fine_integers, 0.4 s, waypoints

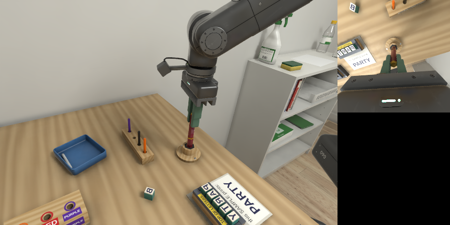R 576 -29 121, 0 0 -100, 36 -93 0, 15. Camera 616 427 414, 5 -85 -52, -99 -9 6
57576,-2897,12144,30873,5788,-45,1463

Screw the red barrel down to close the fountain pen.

57619,-2904,12174,30860,5836,-66,2963
